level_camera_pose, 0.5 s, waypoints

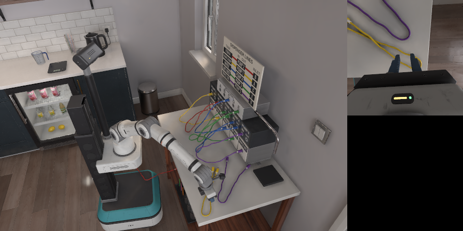R 128 1151 735, 21 97 7, 32 0 -95, 28. Base. Camera 1997, -4 63 78, 100 6 0
R532788434521597507532500405028 B500500500

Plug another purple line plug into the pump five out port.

R540786438532594489469500405028
